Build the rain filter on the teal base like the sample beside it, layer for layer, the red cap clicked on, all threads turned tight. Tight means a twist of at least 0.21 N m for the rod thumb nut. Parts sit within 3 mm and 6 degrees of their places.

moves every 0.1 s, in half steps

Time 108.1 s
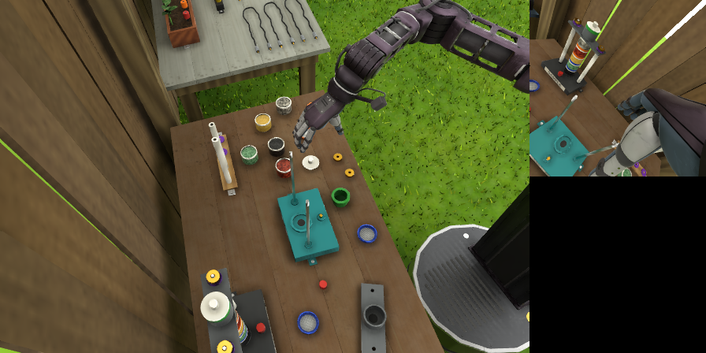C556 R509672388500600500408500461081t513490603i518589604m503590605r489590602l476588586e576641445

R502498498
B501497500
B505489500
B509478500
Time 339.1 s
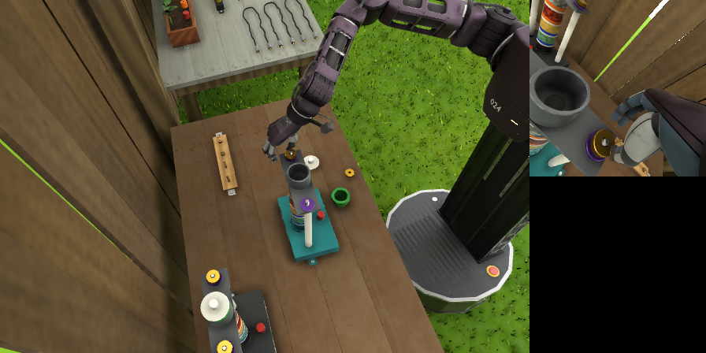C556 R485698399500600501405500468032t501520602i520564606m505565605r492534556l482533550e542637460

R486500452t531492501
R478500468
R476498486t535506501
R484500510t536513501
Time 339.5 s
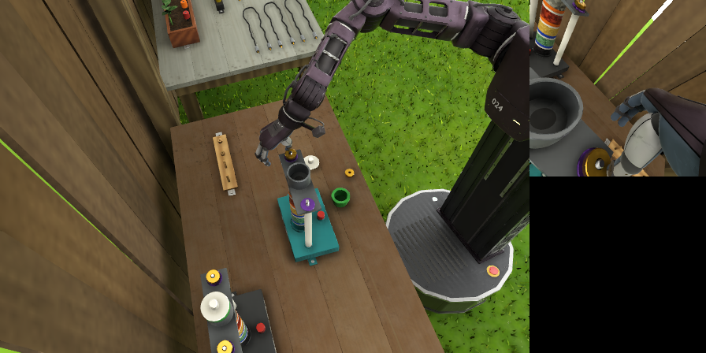C556 R480697397500600501406501466049t500503603i520564606m505565605r492534556l482533550e541639456

R500502524t533516500
R526502522t528516498
R550502510t520509497
R562500491t512497499e510482522
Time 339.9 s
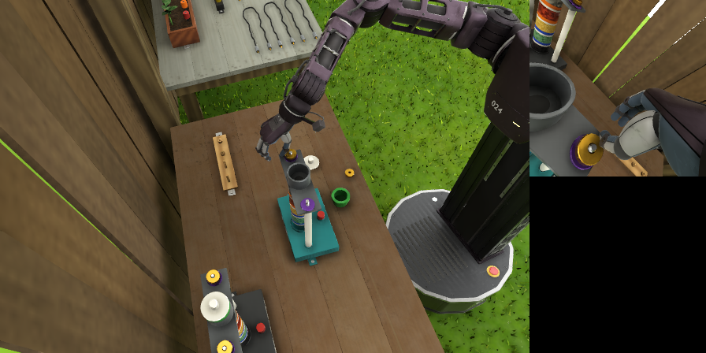C556 R482698401500600500406500467019t525533600i520564606m505565605r492534556l482533550e543638463

R564500479500496500500t507485503
R548502482502464500500t502473507
R524500498502430500500t496472506
R502500504500412498500t485489503
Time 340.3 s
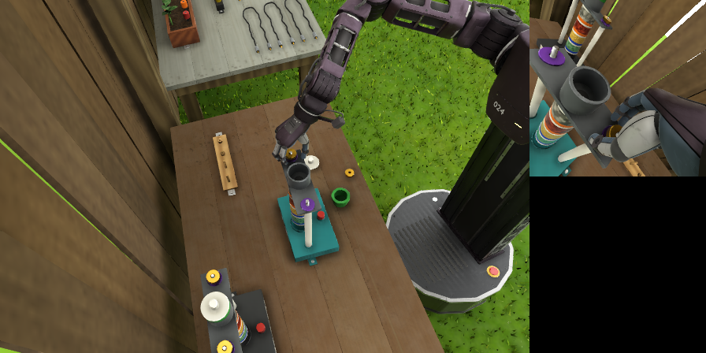C556 R491698398500600501417500445037t531515603i520564606m505565605r492534556l482533550e544638467

R496500500498412498500t484498502
R500500496498410500500t487503501e490570506
R502498496500404502500t493503500
R504500500500404502500
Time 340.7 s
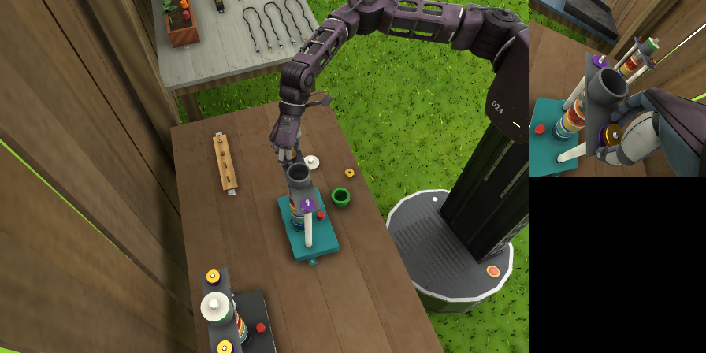C556 R490698399500600501467501405039t514513605i520564606m505565605r492534556l482533550e542650468

R504498498498436500500
R504500498498474500500
hold
hold
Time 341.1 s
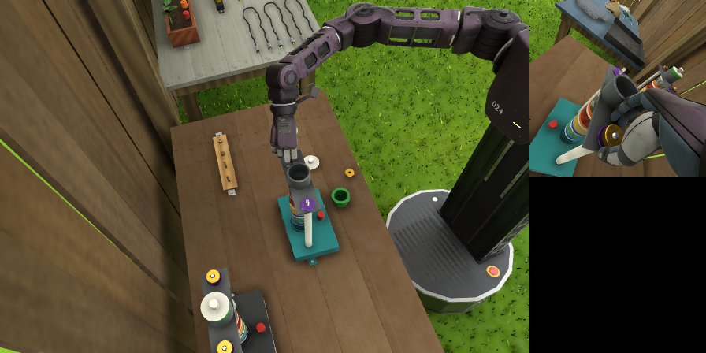C556 R491698399500600499495500400038t513514605i520564606m505565605r492534556l482533550e541654463

hold
R502498498
R502498500
R500498504
R500500506
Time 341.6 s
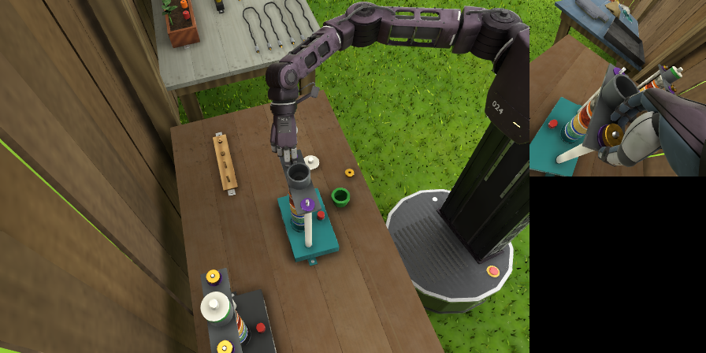C556 R490698399500600500495500400038t513514605i520564606m505565605r492534556l482533550e541654463

hold
hold
Rt500502500i500498500m500499500
R504498498t500505500i500494500m500495500
R504496498t500505500
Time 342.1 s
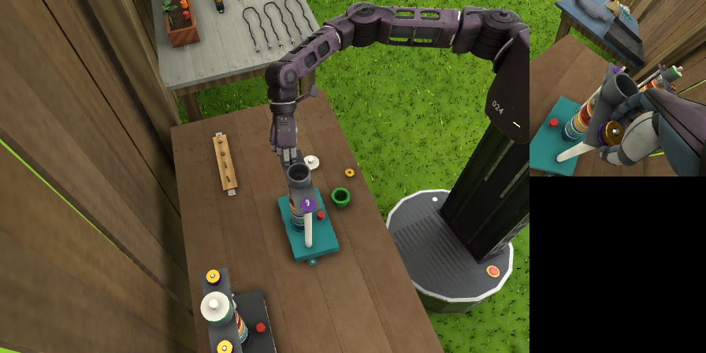C556 R490698400500600500495500400035t513515605i520562606m505564605r492534556l482533550e541654464

R504496500t500506500i500494500m500495500
Rt500505500i500494500m500495500
Rt500506500i500494500m500495500
Rt500502499i499498499m500499499
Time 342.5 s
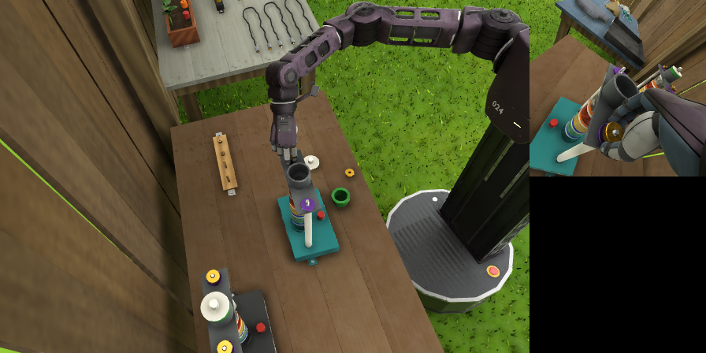C556 R490698399500600500495500400024t513520605i521557606m505558606r492534556l482533550e541654464

Rt501513496i499493497m500495497r500500499l500500499
Rt502524492i498488496m500490496r500500497l500500498
Rt503530488i498484495m500486495
Rl500500498
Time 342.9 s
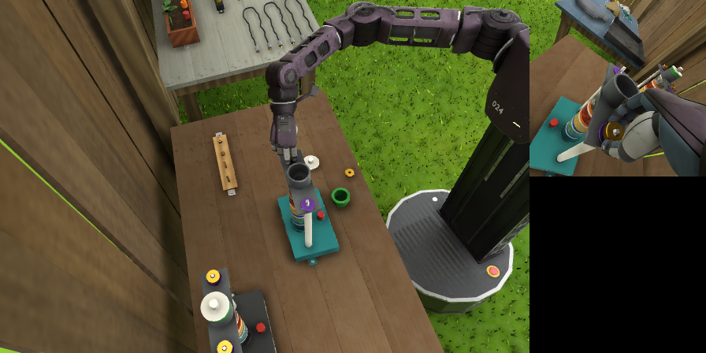C556 R490698400500600500495500400021t513523604i521556605m505558605r492534553l482533548e541654464

R502498498500510502500i497484495r500500498l501500498
R504498498500526500500r500500498
R504496498502536500500r500500498l500500498
R502498498500538500500
